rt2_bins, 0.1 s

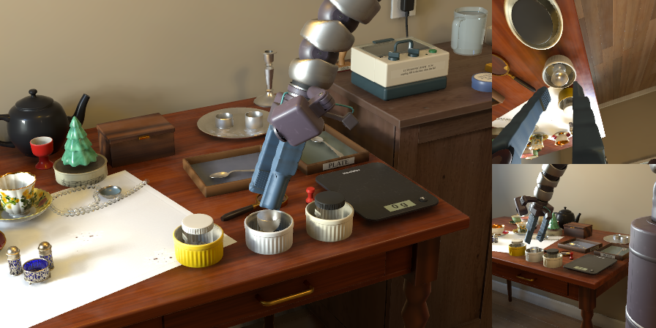R 668 392 852, 23 29 -93, -58 81 11, 57. Camera 260 1606 1515, 32 -85 -42, -94 -34 -3

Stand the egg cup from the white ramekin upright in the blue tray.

0 128 128 128 128 128 128 131
